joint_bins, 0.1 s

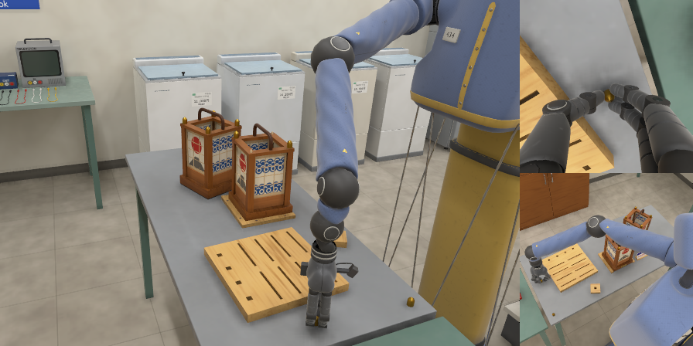R joints 78 -15 -124 50 -59 10 105, 801 255 824, 0 0 -100, 56 83 0, 6, tips 0 -14 175, 15 15 177, -15 14 177. Torso joints 917. Base. Camera 1362 958 1620, -43 -80 -42, -89 46 4

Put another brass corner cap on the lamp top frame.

128 128 128 128 128 128 128 0 128 128 128 128 128 128 128 128 128 128 128 128 128
